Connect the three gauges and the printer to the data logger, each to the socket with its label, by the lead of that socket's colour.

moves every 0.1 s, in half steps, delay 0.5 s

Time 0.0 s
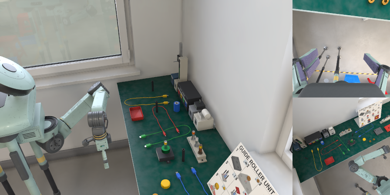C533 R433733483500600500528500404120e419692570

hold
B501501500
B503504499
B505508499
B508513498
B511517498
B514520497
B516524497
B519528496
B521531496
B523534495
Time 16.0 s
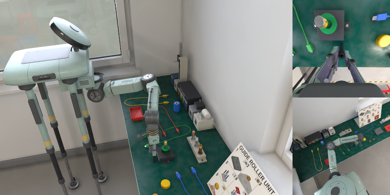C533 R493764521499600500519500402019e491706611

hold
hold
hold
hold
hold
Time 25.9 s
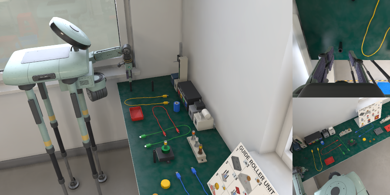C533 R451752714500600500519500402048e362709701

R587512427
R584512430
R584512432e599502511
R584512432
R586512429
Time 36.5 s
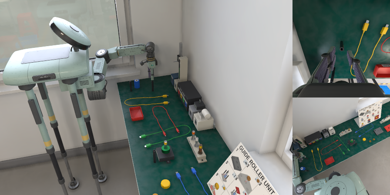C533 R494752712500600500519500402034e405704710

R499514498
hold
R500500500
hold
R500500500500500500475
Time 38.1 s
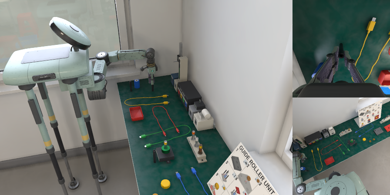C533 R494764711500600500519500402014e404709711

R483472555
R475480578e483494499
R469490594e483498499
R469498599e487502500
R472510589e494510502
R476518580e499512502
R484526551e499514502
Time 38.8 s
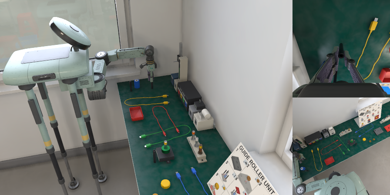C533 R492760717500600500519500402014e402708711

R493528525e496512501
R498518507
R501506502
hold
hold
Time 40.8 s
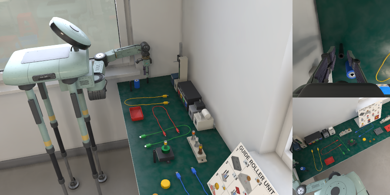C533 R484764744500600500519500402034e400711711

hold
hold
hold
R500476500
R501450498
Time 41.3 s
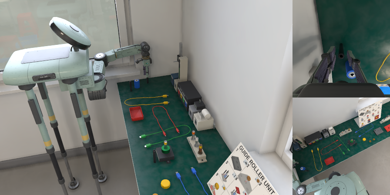C533 R484764744500600500519500402034e400711711

R505422490500502500500
R510416476e510454491
R520438448500504500500e508462491
R533470420500506500500e511476495
R539502405500506500500
R540520403500506500500
R540530401500506500500e523508501
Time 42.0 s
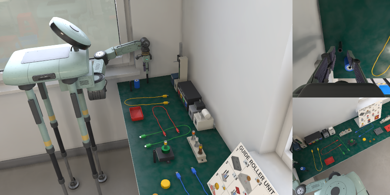C533 R484753743500600500518500402034e401707711

R542532400498506501500e527506500
R540532401498506501500e534508501
R540532403498506501500e542512500
R540532403498506501500e541508498
R540532403499506498500
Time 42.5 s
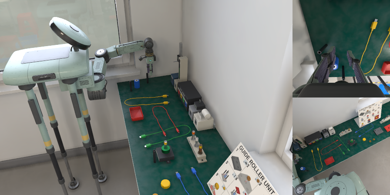C533 R493749721500600501513501401034e404703710

R539530405499506498500
R540532403500506500500e560510491
R539534405498506501500e563510488
R536534410e559512487
R529534427e550512487
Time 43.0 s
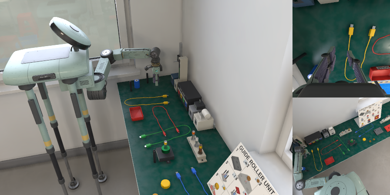C533 R503758695500600500508500400034e414704710

R521528450500502500500
R511518474
R504506491
hold
hold
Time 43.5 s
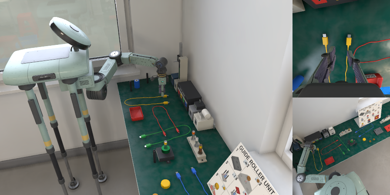C533 R513766670500600500503500400034e429707707

hold
R502516499
R504532499500502500500
R504544499
R502546501
R500538500e499514502
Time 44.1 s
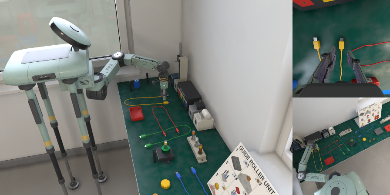C533 R515770666500600500503500400034e434709705

R500528500
R500514500
hold
hold
hold
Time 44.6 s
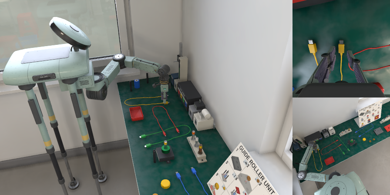C533 R516778666500600500502500400034e435713706

R500500500500500500466
hold
hold
hold
hold
hold
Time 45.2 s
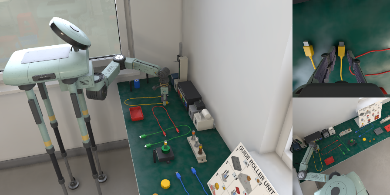C533 R516782666500600500502500400034e435714706

hold
hold
hold
hold
R516482506
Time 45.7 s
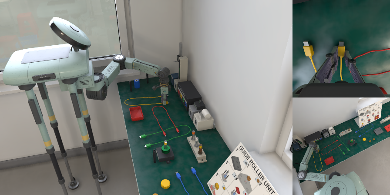C533 R516782666500600500502500400017e435714706

R536466510499498498500
R559460516499488498500
R573466520500478500500e551486475
R570478519500476500500e552486472
R554488515502482499500
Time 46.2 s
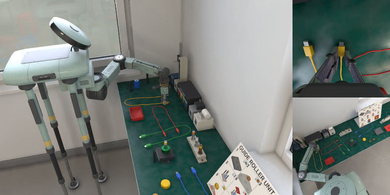C533 R516782666500600500502500400017e435714706

R528494509501490498500
R510498505
hold
hold
R511502501
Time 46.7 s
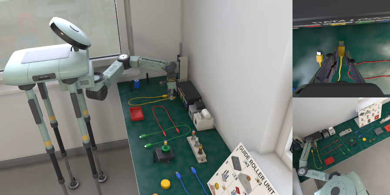C533 R531773670500600499514499401017e446711701

R521502502501498502500
R524502503
R520502505
R520500505
R520500505
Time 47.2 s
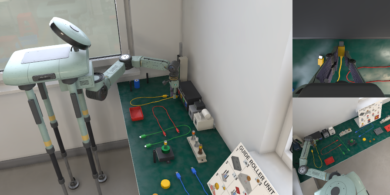C533 R534773671501600500519500402017e448711699

R522500504501500496500
R524502505
R526502505502500493500
R523500506502500493500
R523502506
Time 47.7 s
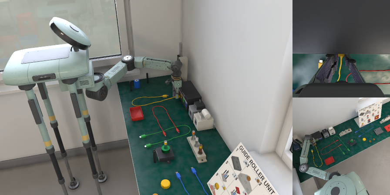C533 R539773672499600500519500402017e453712697

hold
hold
R511502503500500494500e498490501
R504502501501500496500e493492504
R501502502
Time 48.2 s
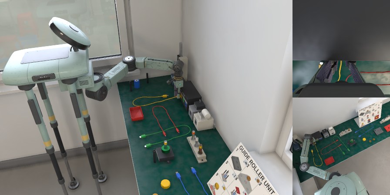C533 R542773672499600500519500402017e455713695

R498502501
R498500501499500498500
hold
hold
R500500500500500500517
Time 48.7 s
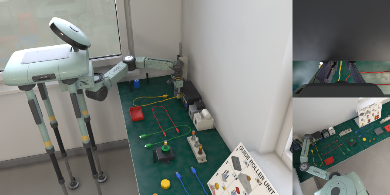C533 R542773672499600500519500402017e455712695

hold
hold
hold
hold
hold
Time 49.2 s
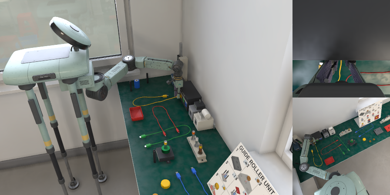C533 R542773672500600500519500402017e454712696

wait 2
R488480503
R474462510
R446462530500506500500
R424480547500514500500e424482539
R411498559500518500500
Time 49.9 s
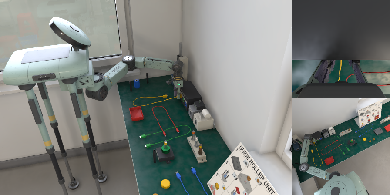C533 R542773672500600500519500402034e454712696

R413512559501520502500
R429524548499516502500
R453526532499510502500
R474520518
hold
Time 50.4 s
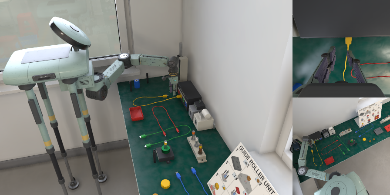C533 R531767678501600500515500401034e444709701

hold
hold
R502514499
R502528499500502500500
R502538499e501516502
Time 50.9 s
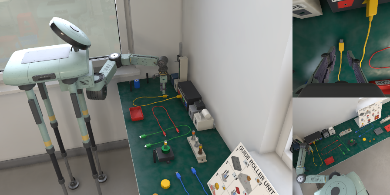C533 R516771689500600500503500400034e427712708

R500538500e502514501
R499534498e502514501
R499526498e498508501
Re498504501
hold
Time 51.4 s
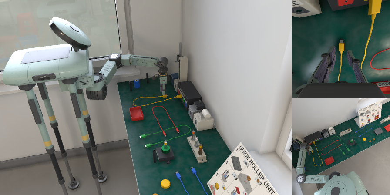C533 R516774689500600500503500400034e428713708

R501500502
hold
hold
hold
R500500500500500500466
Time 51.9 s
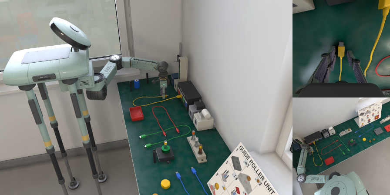C533 R516782688500600500502500400034e428716709

hold
hold
hold
hold
hold
hold
